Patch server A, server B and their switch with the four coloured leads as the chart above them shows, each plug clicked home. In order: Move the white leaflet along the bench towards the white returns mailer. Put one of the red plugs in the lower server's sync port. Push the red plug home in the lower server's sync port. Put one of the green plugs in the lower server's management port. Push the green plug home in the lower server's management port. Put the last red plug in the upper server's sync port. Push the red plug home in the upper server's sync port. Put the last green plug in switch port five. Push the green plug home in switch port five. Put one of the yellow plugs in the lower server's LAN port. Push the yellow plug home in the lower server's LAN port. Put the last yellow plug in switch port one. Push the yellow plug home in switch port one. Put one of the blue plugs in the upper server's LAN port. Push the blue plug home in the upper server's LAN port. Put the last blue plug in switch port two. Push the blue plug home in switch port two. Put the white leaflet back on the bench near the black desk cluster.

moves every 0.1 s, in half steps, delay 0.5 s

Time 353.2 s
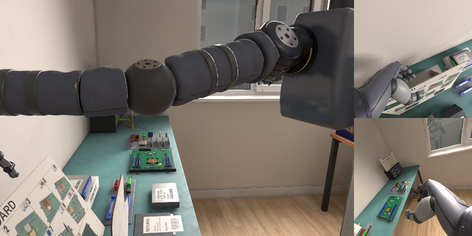C515 R595540560419558492491500600026t515519624i515575625m507544574r490540566l479539560e682573509 L413575378542579545587451504039t515481624i521426625m504426625r488425622l473424609e493522364

hold
hold
L503504506
L505510512
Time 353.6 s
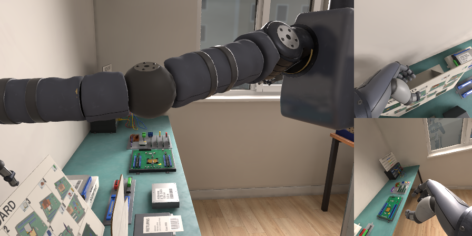C515 R595540560419558492491500600026t515519624i515575625m507544574r490540566l479539560e682573509 L413578378542579545587451504039t515481624i521426625m504426625r488425622l473424609e493523364

L508518517e510508491
L510526520e515512489
L516534521e518520487
L519538521e522522485
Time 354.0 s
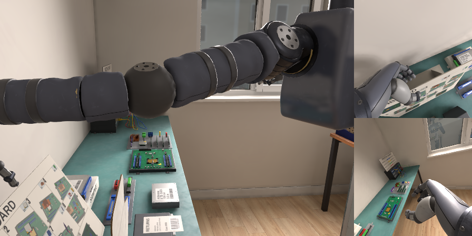C515 R595540560419558492491500600026t515519624i515575625m507544574r490540566l479539560e682573509 L413578378542579544587451504039t515481624i521426625m504426625r488425622l473424609e493523364

L518534519499500501500
L516528518
L512522513
L509518510
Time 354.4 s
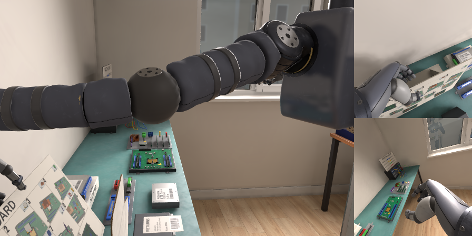C515 R595540560419558492491500600026t515519624i515575625m507544574r490540566l479539560e682573509 L415583382542579544587452504039t515481624i521426625m504426625r488425622l473424609e495525363

L505512509
L504508504
hold
L503502500
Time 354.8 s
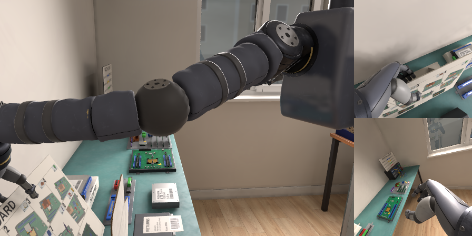C515 R595540560419558492491500600026t515519624i515575625m507544574r490540566l479539560e682573509 L419590386541580544588452505039t515481624i521426625m504426625r488425622l473424609e499529360

hold
hold
hold
hold
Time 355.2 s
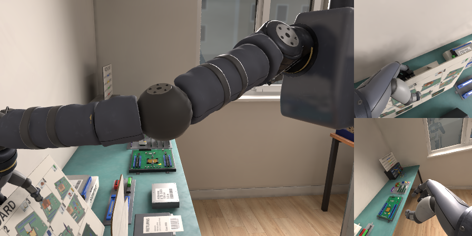C515 R595540560419558492491500600026t515519624i515575625m507544574r490540566l479539560e682573509 L420592387541580544588452505039t515481624i521426625m504426625r488425622l473424609e500531359

L499498501501500499500t500496500i500503500m500503500r500505500l500504500
L497498503t500495500i500504500m500504500r500506500
Lr500506500l500504500
Lt500496500i500504500m500504500r500506500l500505500
Lt500497500i500503500m500504500r500506500l500505500
Lt500497500i500504500m500504500r500506500l500505500
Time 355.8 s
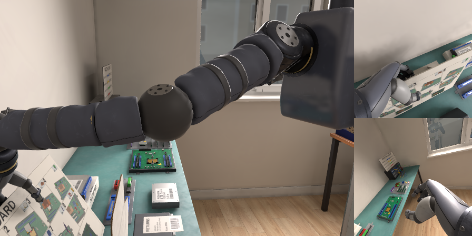C515 R595540560419558492491500600026t515519624i515575625m507544574r490540566l479539560e682573509 L420593387541580544588452505039t515481624i521426625m504426625r488425622l473424609e500531359

Lt500497500i500504500m500504500r500506500l500505500
Lt500497500m500504500r500506500l500505500
Lt500496500i500504500m500504500r500506500l500505500
Li500504500m500504500r500506500l500506500
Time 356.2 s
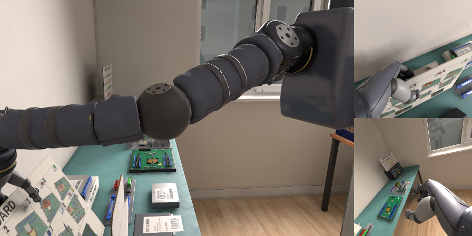C515 R595540560419558492491500600026t515519624i515575625m507544574r490540566l479539560e682573509 L419592388542579544587451504029t515475624i521431625m504431625r488433622l472430609e500531360

Lt499496500m500504500r500506500l500506500
Lt499496500i500504500m500504500r500506499l500506500
Lt500496500i500504500m500504500l500506500
Lt500496500i500504500m500504500
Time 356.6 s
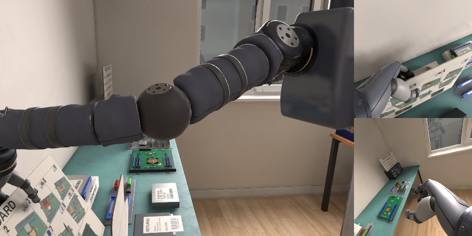C515 R595540560419558492491500600026t515519624i515575625m507544574r490540566l479539560e682573509 L419592388542579544587451504021t516472624i521435625m504436625r488441622l472436609e500531360

Lt500496500i500504500m500504500r500501500l501503500
Lt500496500i500504500m500504500
Lt500496500i500504500m500504500
Lt500500501i500505500m500504500
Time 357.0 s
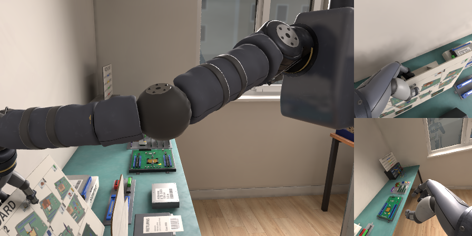C515 R595540560419558492491500600026t515519624i515575625m507544574r490540566l479539560e682573509 L419592388542579544587451504011t515467624i521441625m504441625r488448622l472444609e500531360

Lt500499500i500502500m500499500l500502500
Lt502480492i499509496m500504498r500503499
Lt505461479i499517491m501509495r501505498
Lt508452466i498524485m501513492r501507497
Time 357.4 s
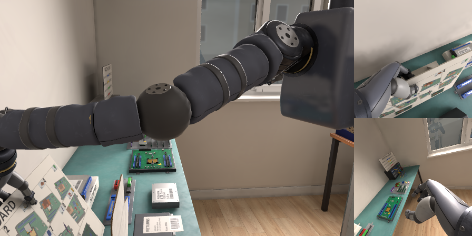C515 R595540560419558492491500600026t515519624i515575625m507544574r490540566l479539560e682573509 L419592388542579544587451504002t515463624i521445625m504446625r488449622l473447609e500531360

Lt508455468r501508496
Lt508455469i500526486m500513493l500501500e503518506
Lm499514493r502508496e504534513
Lr502508496e503538519
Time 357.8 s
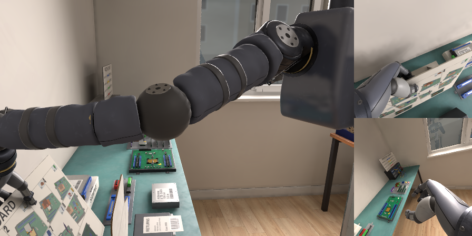C515 R595540560419558492491500600026t515519624i515575625m507544574r490540566l479539560e682573509 L419592388542579544587451504000t515460624i520448625m504448625r487449622l473449610e500531360

Li498526485e502536520
Le500536524
Le499534528
Le497530530
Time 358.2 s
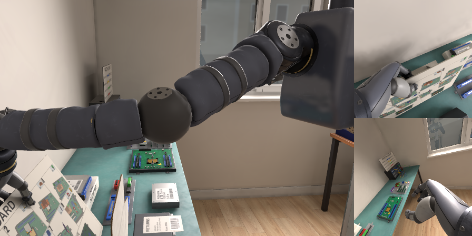C515 R595540560419558492491500600026t515519624i515575625m507544574r490540566l479539560e682573509 L419592388542579544587452504000t516459623i521447625m505448624r487449621l472449610e500535361

hold
hold
hold
L501482501
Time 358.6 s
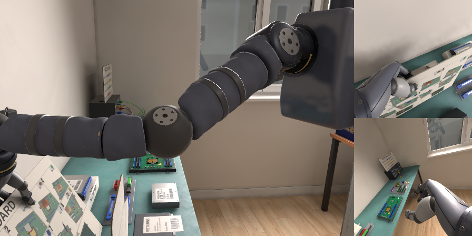C515 R595540560419558492491500600026t515519624i515575625m507544574r490540566l479539560e682573509 L419592388541579545588452504000t516459623i521448625m506448625r487450621l472450610e501543366

L501464501
L500440500
L498422504
L495410524501502499500
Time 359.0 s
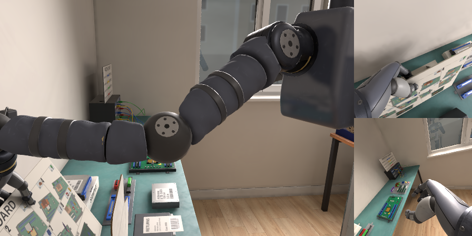C515 R595540560419558492491500600026t515519624i515575625m507544574r490540566l479539560e682573509 L419592388542579545588452504000t516459623i521448625m506448625r487450621l472450610e501545368

L489412548
L480426570
L476442587499500499500
L479454595t505455469m499513491r501505498
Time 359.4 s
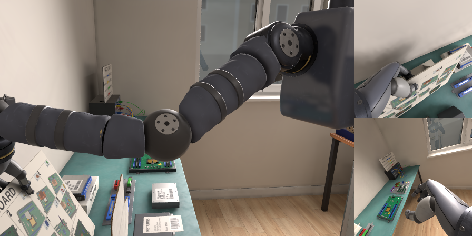C515 R595540560419558492491500600026t515519624i515575625m507544574r490540566l479539560e682573509 L419581388541580544588452505000t517459623i521447625m506449624r488452621l472450610e500542366

L482462598
L491468600
L500470603m501511493
L510474605
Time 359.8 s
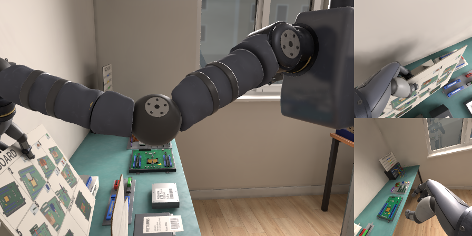C515 R595540560419558492491500600026t515519624i515575625m507544574r490540566l479539560e682573509 L416566400542579544587451504000t517459623i521447625m506449624r488452620l473450610e496537368

L517478604
L522482604m498514492
L528484605
L534486602
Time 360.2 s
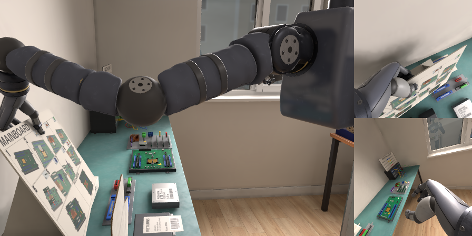C515 R595540560419558492491500600026t515519624i515575625m507544574r490540566l479539560e682573509 L414559421543579544587451504000t516459623i520447625m503450623r488452621l473450610e489530374

L538486601m500512493r501506497
L542488599
L548490597
L557494592
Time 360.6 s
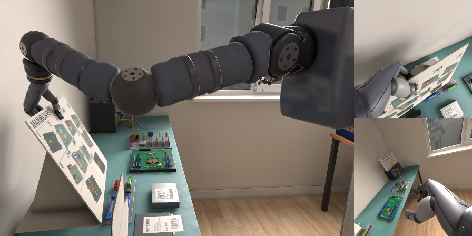C515 R595540560419558492491500600026t515519624i515575625m507544574r490540566l479539560e682573509 L418555444542579544587451504000t517459623i521447625m506449624r488452621l473450610e485526381

L563496586
L570498579t504455469i498527484
L575502573
L571504563
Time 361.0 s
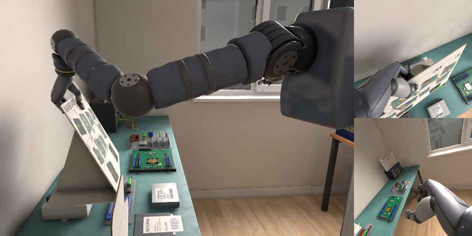C515 R595540560419558492491500600026t515519624i515575625m507544574r490540566l479539560e682573509 L428552469542579544587451504000t517459624i520447625m505449624r487452621l473450610e482531394

L560504551
L546502539
L534500528
L525500518501502499500e500502508
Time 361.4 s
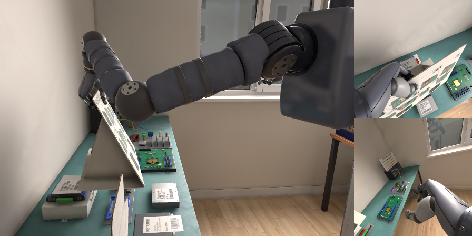C515 R595540560419558492491500600026t515519624i515575625m507544574r490540566l479539560e682573509 L443553486542579544587451504000t516459624i521447625m505449624r487452621l473450610e482536402

L516500512
L508498506
L506498503
hold
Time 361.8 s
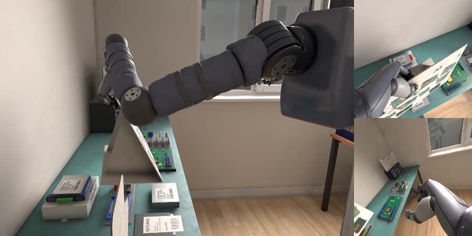C515 R595540560419558492491500600026t515519624i515575625m507544574r490540566l479539560e682573509 L454553496542579544587451504000t516460624i521447625m505449624r487452621l473450610e483539408

hold
hold
hold
hold
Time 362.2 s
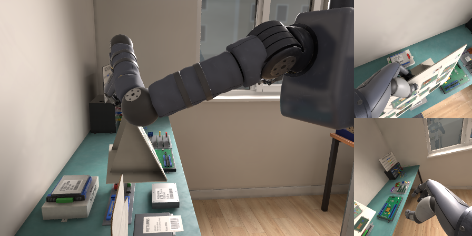C515 R595540560419558492491500600026t515519624i515575625m507544574r490540566l479539560e682573509 L456554498543579544587451503000t516459624i521447625m505449624r487452621l473450610e483540409

L501496499
hold
Lt503455470m500512494r502507497
hold
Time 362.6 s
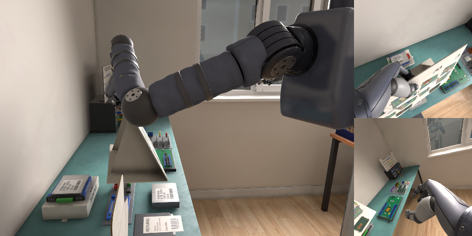C515 R595540560419558492491500600026t515519624i515575625m507544574r490540566l479539560e682573509 L457554498543579544587451503000t516459624i521447625m505449624r487452621l473450610e483540409

Lm501511494
Lm503507496
B503500498
Lm500511494r501506497 B509500496
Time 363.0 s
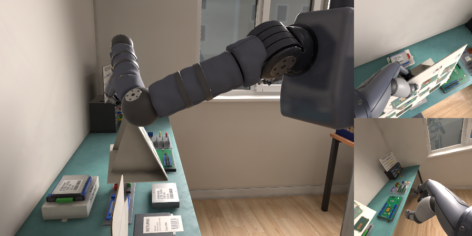C515 R595540560419558492491500600026t515519624i515575625m507544574r490540566l479539560e682573509 L457554498543579544587451503000t516459624i521447625m505449624r487452621l473450610e483540409

B516500492
B522500489
Lm503508496 B528500486
B534499483
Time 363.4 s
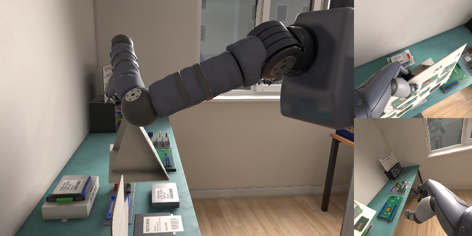C515 R595540560419558492491500600026t515519624i515575625m507544574r490540566l479539560e682573509 L457553498543579544587451503000t516460624i521447625m504449624r488453621l473450610e483540409

B540499480
Lt502455470m501510494 B545499478
B550499477
B554499474
